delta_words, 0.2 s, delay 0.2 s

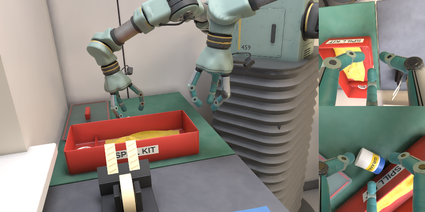R -132 360 899, 26 96 5, 53 -10 -85, 68, tips 0 -42 147, 36 21 147, -36 21 147. L 112 265 688, -16 99 5, 59 14 -80, 30, tips 0 23 147, 20 -11 146, -20 -11 146. Base. Camera 435, -2 36 93, 100 7 0

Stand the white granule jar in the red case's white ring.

R left 1 down 29 away 1 open 1t500500500i500500500m500500500 L right 0 open 1t500501500i500499500m499500500 B500500500
